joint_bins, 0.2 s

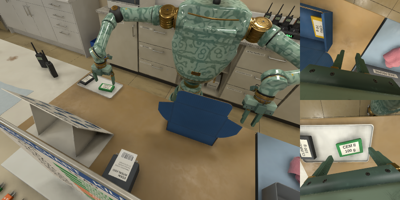R joints 65 88 -82 95 110 -80 26, 358 -551 73, -3 0 -100, -5 100 1, 109. L joints 75 58 -74 115 98 -100 83, 485 264 158, 26 -3 -97, 7 100 -1, 35. Torso joints 334. Base. Camera 1026 -59 717, -67 -18 -72, -30 95 4

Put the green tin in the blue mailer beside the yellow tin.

119 120 123 118 120 145 121 253 128 128 128 128 128 128 128 82 128 128 128 128
